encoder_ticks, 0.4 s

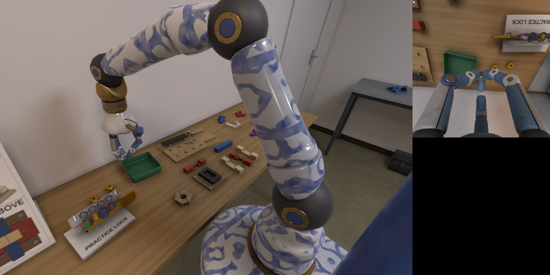R joints -17 26 9 91 -4 64 -46, 506 191 139, 0 0 -100, 30 95 0, 7, tips 0 -12 146, 10 5 146, -11 6 147. Torso joints 516. Base. Camera -22 335 529, 63 -56 -54, -64 -77 5
1857,2345,2145,3079,2002,2774,1520,7,0,-12,146,10,5,146,-11,6,147,516,0,0,2048

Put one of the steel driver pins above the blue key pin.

1753,2318,2172,3113,1991,2773,1655,0,0,-6,143,3,2,142,-2,1,141,516,0,0,2048
